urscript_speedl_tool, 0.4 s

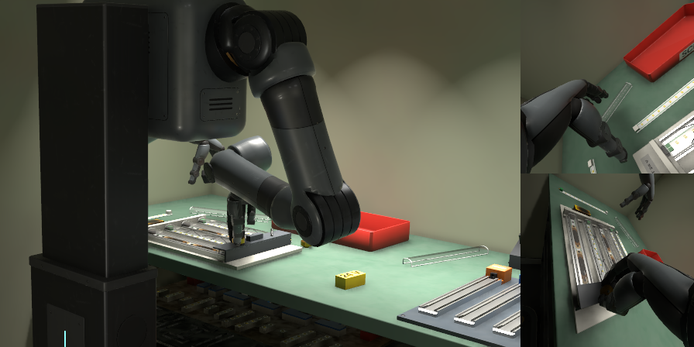R -41 413 1629, 0 100 0, -10 0 99, 17, tips 17 32 122, 25 64 124, 6 66 124, -13 40 64. L -124 345 1994, 1 100 0, -72 1 -69, 96, tips 17 13 122, 29 -106 123, 6 -107 125, -18 -107 121. Base. Camera 1331, 0 16 99, 100 -2 0

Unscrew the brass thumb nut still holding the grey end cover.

speedl(in_tool([-0.001, -0.002, 0.000, 0.00, 0.00, -1.02]), a=5) # right
rq_move(251) # right
set_thumb([0.005, 0.019, -0.016]) # right
set_index([-0.003, -0.012, -0.007]) # right
set_middle([0.000, -0.011, -0.006]) # right
set_ring([0.000, 0.000, -0.007]) # right
speedl(in_tool([0.000, 0.000, 0.000, 0.00, 0.00, 0.00]), a=5) # left
rq_move(0) # left
set_thumb([0.000, 0.000, 0.000]) # left
set_index([0.000, 0.000, 0.000]) # left
set_middle([0.000, 0.000, 0.000]) # left
set_ring([0.000, 0.000, 0.000]) # left
set_base([0.000, 0.000, 0.000])
